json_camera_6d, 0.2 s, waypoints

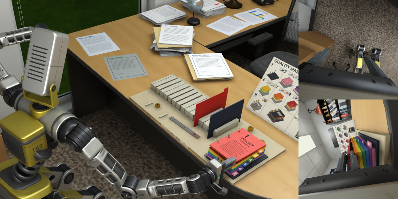R 345 257 1600, 80 -34 50, -3 80 59, 13. L -527 -165 1989, -2 81 59, 76 40 -51, 110. Base. Camera 1972, 2 -81 -59
{"right": {"position": [0.345, 0.257, 1.600], "rotation": [0.602, 0.486, -0.634, -0.026, 0.805, 0.593], "gripper": 0.013}, "left": {"position": [-0.527, -0.165, 1.989], "rotation": [0.646, -0.439, 0.625, 0.763, 0.395, -0.512], "gripper": 0.110}, "base": [0.000, 0.000, 0.000]}

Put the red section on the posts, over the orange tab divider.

{"right": {"position": [0.345, 0.273, 1.573], "rotation": [0.601, 0.487, -0.634, -0.026, 0.805, 0.593], "gripper": 0.022}, "left": {"position": [-0.527, -0.165, 1.989], "rotation": [0.646, -0.439, 0.625, 0.763, 0.395, -0.512], "gripper": 0.110}, "base": [0.000, 0.000, 0.000]}
